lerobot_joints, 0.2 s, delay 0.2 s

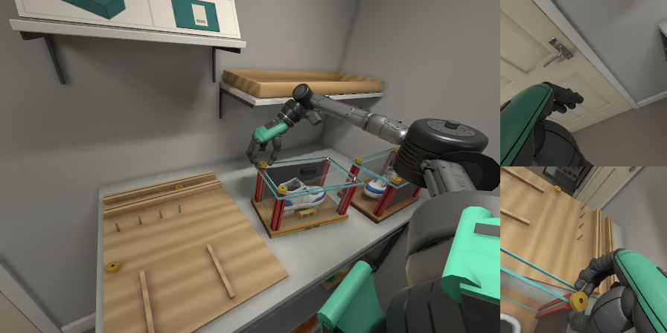R joints 117 76 -110 67 130 -80 -75, 497 -481 175, 0 -1 -100, 45 89 -1, 28, tips 15 26 124, 24 68 125, 6 68 125, -10 40 66, -21 39 60. L joints 91 67 -39 116 80 -105 40, 444 286 371, 0 1 -100, -100 0 0, 96, tips 15 12 123, 21 -106 124, 4 -106 125, -13 -107 122, -28 -104 102. Torso joints 240. Base. Head -42 26. Camera 127 -61 495, 61 -60 -52, -66 -75 9
{"right_j1.pos": 117.5, "right_j2.pos": 75.5, "right_j3.pos": -110.5, "right_j4.pos": 66.9, "right_j5.pos": 130.2, "right_j6.pos": -80.3, "right_j7.pos": -75.5, "right_grip.pos": 29, "right_thumb_x.pos": 14.8, "right_thumb_y.pos": 25.5, "right_thumb_z.pos": 123.9, "right_index_x.pos": 23.9, "right_index_y.pos": 67.9, "right_index_z.pos": 125.2, "right_middle_x.pos": 6.4, "right_middle_y.pos": 68.2, "right_middle_z.pos": 125.5, "right_ring_x.pos": -9.9, "right_ring_y.pos": 40.4, "right_ring_z.pos": 66.3, "right_little_x.pos": -21.1, "right_little_y.pos": 39.3, "right_little_z.pos": 59.6, "left_j1.pos": 90.5, "left_j2.pos": 67.2, "left_j3.pos": -39.0, "left_j4.pos": 116.1, "left_j5.pos": 79.5, "left_j6.pos": -105.3, "left_j7.pos": 40.2, "left_grip.pos": 100, "left_thumb_x.pos": 15.1, "left_thumb_y.pos": 12.0, "left_thumb_z.pos": 123.1, "left_index_x.pos": 21.1, "left_index_y.pos": -105.7, "left_index_z.pos": 124.2, "left_middle_x.pos": 4.0, "left_middle_y.pos": -106.2, "left_middle_z.pos": 125.3, "left_ring_x.pos": -12.5, "left_ring_y.pos": -106.9, "left_ring_z.pos": 121.5, "left_little_x.pos": -28.1, "left_little_y.pos": -104.4, "left_little_z.pos": 102.2, "t1.pos": 240.0, "forward.pos": 0.0, "left.pos": 0.0, "turn_left.pos": 0.0, "pan.pos": -41.7, "tilt.pos": 25.9}

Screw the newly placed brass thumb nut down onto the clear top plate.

{"right_j1.pos": 117.2, "right_j2.pos": 75.2, "right_j3.pos": -110.5, "right_j4.pos": 66.4, "right_j5.pos": 130.5, "right_j6.pos": -80.7, "right_j7.pos": -75.4, "right_grip.pos": 24, "right_thumb_x.pos": 14.8, "right_thumb_y.pos": 29.5, "right_thumb_z.pos": 124.9, "right_index_x.pos": 23.9, "right_index_y.pos": 62.9, "right_index_z.pos": 125.2, "right_middle_x.pos": 6.3, "right_middle_y.pos": 63.2, "right_middle_z.pos": 125.5, "right_ring_x.pos": -10.0, "right_ring_y.pos": 40.2, "right_ring_z.pos": 65.5, "right_little_x.pos": -20.8, "right_little_y.pos": 39.4, "right_little_z.pos": 59.7, "left_j1.pos": 90.5, "left_j2.pos": 67.2, "left_j3.pos": -39.0, "left_j4.pos": 116.2, "left_j5.pos": 79.5, "left_j6.pos": -105.3, "left_j7.pos": 40.2, "left_grip.pos": 100, "left_thumb_x.pos": 15.1, "left_thumb_y.pos": 12.0, "left_thumb_z.pos": 123.1, "left_index_x.pos": 21.1, "left_index_y.pos": -105.7, "left_index_z.pos": 124.2, "left_middle_x.pos": 4.0, "left_middle_y.pos": -106.2, "left_middle_z.pos": 125.3, "left_ring_x.pos": -12.5, "left_ring_y.pos": -106.9, "left_ring_z.pos": 121.5, "left_little_x.pos": -28.1, "left_little_y.pos": -104.4, "left_little_z.pos": 102.2, "t1.pos": 240.0, "forward.pos": -0.1, "left.pos": 0.0, "turn_left.pos": 0.0, "pan.pos": -41.7, "tilt.pos": 25.9}
